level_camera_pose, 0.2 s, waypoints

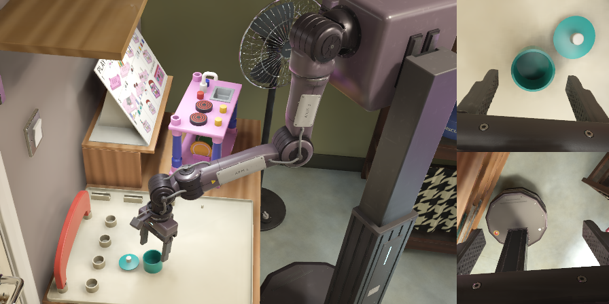R 404 775 1620, 0 100 0, 85 0 53, 110. L -127 1159 977, -10 99 -11, -74 0 67, 76. Base. Camera 1995, 4 63 77, 100 -7 0
R601694655500600500585500553110 L468790494490599489426500567076 B500500500

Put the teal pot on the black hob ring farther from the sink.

L467799493490599489426500567075
